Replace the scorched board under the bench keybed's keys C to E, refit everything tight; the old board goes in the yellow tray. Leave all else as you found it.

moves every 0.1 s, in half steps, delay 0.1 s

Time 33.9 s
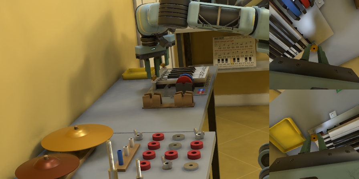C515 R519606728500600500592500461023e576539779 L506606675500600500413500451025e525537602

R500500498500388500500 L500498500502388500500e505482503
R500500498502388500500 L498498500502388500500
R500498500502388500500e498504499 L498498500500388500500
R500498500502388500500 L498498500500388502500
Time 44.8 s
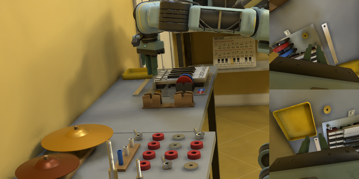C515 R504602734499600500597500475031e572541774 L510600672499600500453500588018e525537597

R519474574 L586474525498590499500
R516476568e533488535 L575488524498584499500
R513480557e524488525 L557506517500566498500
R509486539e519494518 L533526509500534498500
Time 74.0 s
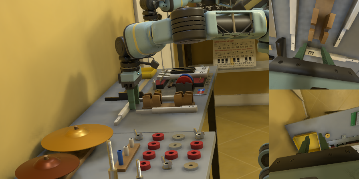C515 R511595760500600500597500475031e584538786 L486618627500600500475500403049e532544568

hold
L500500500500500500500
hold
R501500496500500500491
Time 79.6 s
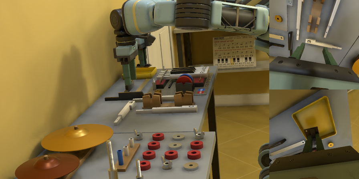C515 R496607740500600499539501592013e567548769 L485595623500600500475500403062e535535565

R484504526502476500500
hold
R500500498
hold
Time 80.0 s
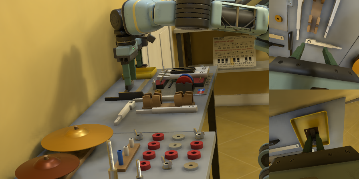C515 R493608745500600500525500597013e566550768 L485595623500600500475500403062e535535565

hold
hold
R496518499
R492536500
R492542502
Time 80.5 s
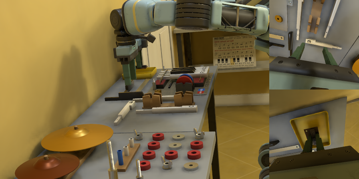C515 R493610745501600500525500597013e566550768 L485595623500600500475500403062e535535565

R492536502
R496528501
R498518499
R500510498
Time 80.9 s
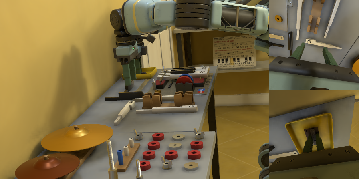C515 R491618746500600500525500597013e565555766 L485595623500600500475500403062e535535565

hold
hold
R500500500
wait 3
R500500500500500500513
hold
hold
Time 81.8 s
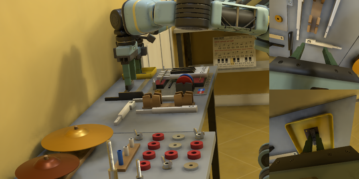C515 R491618745500600500525500597014e565555766 L485595623500600500475500403062e535535565

hold
R500492500
R502468500
R506442501498504500500
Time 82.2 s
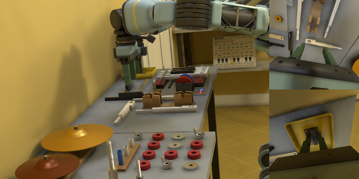C515 R491617745500600500525500597026e565555766 L485595623500600500475500403062e535535565

R516416500498508500500
R535420502500518500500
R563456504500538500500
R586496507500556500500
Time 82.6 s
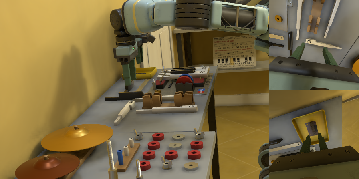C515 R497601745500600500535500594026e571546774 L485595623500600500475500403062e535535565

R602512507500566500500
R612516505500570500500e571492574 Le500500500
R616516506500572498500
R618518505500574498500
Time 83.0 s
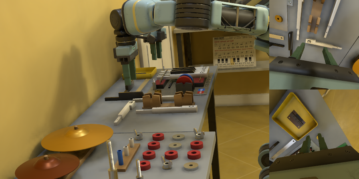C515 R516603746499600500571501571026e582545787 L485595623500600500475500403062e535535565

R618520505498574500500
R618518505498574500500
R616516506498572499500e577504542
R612518507500570498500e576506538
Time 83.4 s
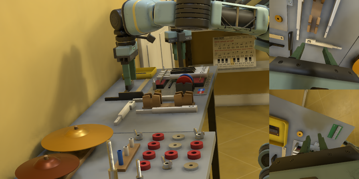C515 R545606746499600500599501517026e603546801 L485595623500600500475500403062e535535565

R589514504500556498500e562504527
R562510502500540498500
R533506501500522500500
R513504501
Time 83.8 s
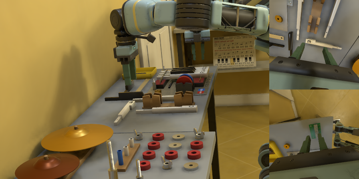C515 R562609747499600500598501480026e614547805 L485595623500600500475500403062e535535565

hold
hold
hold
hold
R500516498500500498500
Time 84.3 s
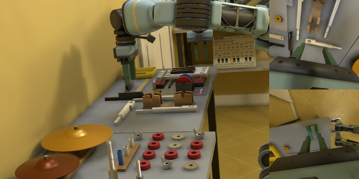C515 R563609747499600500598501478026e614548805 L485595623500600500475500403062e535535565

R500530498500498498500
R500534500
R500530500
R500524500
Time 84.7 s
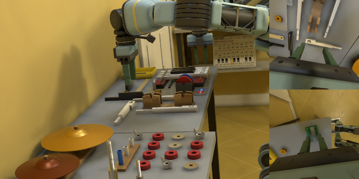C515 R563614747500600500598500479026e613550805 L485595623500600500475500403062e535535565

R498520500
R500514500
hold
R500500500
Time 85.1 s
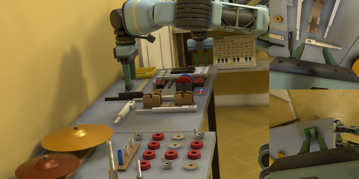C515 R563619747500600500598500479026e612552805 L485595623500600500475500403062e535535565

R500498500500500500484
hold
hold
hold
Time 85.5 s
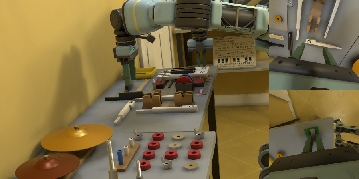C515 R563619747500600500598500479013e612552805 L485595623500600500475500403062e535535565

hold
R500500500500500500496
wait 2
R500472500
R496444493
R478438460e459464481
R460448423500502500500e414458458
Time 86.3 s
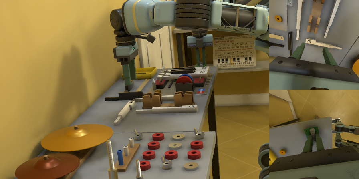C515 R562611745500600500598500479013e609547803 L485595623500600500475500403062e535535565

R446464400
R440480391500502500500
R439488389498502500500
R441486388498502500500e405480409
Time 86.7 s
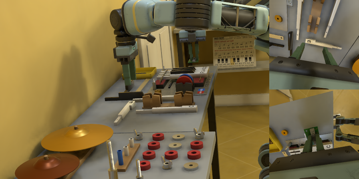C515 R550604724501600501598500478013e585542788 L485595623500600500475500403062e535535565

R441486388498502500500
R441486388499504502500
R441486388
R442492392500502500500
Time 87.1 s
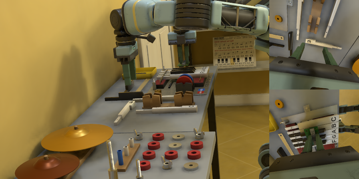C515 R537601700500600500597500476013e567539767 L485595623500600500475500403062e535535565

R450520409
R464550432e470522433
R480558466499502502500
R492550492
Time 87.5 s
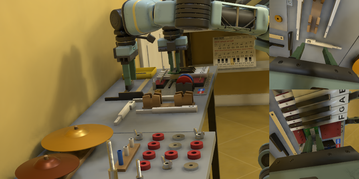C515 R527607682501600500597499475013e559543751 L485595623500600500475500403062e535535565

R499532502
R500514502
R500504500
hold
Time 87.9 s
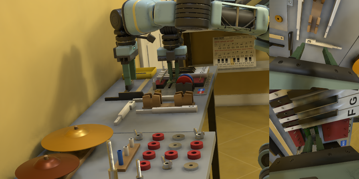C515 R526613682500600500597500474013e559546751 L485595623500600500475500403062e535535565

hold
hold
R501500504
R502502508
R502506508500498500500
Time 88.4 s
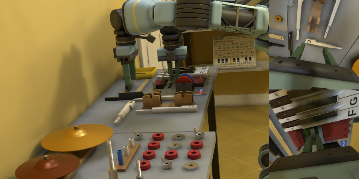C515 R526613682500600500597500474013e559546751 L485595623500600500475500403062e535535565

R501508504
R500510500
R500510498
R500510500
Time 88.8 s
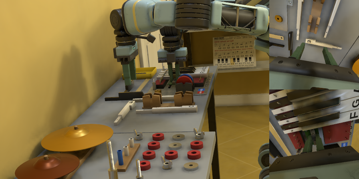C515 R527615683500600500597500475013e559547752 L485595623500600500475500403062e535535565

R500510500
R500510500
R500510500
R500510500
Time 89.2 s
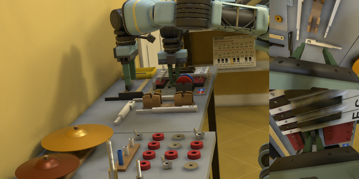C515 R527616683500600500597500475013e559548752 L485595623500600500475500403062e535535565

R500512500
hold
R500500500
hold
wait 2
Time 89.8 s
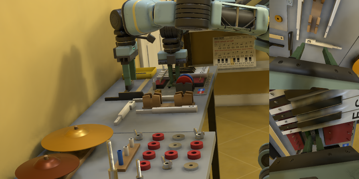C515 R527616683500600500597500475013e559548752 L485595623500600500475500403062e535535565

hold
hold
R500500500500500500510
hold
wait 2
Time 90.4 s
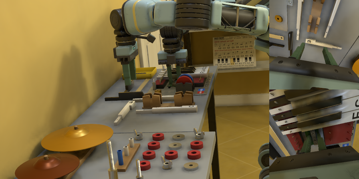C515 R527616683500600500597500475023e559548752 L485595623500600500475500403062e535535565

R500492500 L500502500
R500468500 L500506502
R503446514 L501510504
R512440551 L501514504
